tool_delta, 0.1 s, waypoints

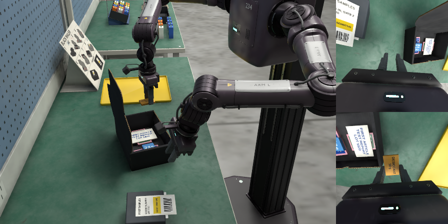R -87 693 1250, 1 100 -1, -37 2 93, 39. L 1 666 843, -33 91 24, -25 -33 91, 22. Base. Camera 806, -1 52 86, 100 1 0

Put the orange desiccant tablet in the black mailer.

R534430495501501497490 L500500500501500500500 B500499500
